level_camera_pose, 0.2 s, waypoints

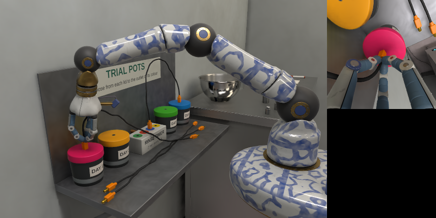R -256 333 808, -17 98 13, -14 10 -98, 2, tips 0 -9 146, 6 5 146, -5 8 144. Base. Camera 484, -1 29 96, 100 2 0
R436583452483598513486510402002t500500500i500500500m500500500 B500500500

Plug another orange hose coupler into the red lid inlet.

R436583452482598513486511402039t500529478i465478464m530477467
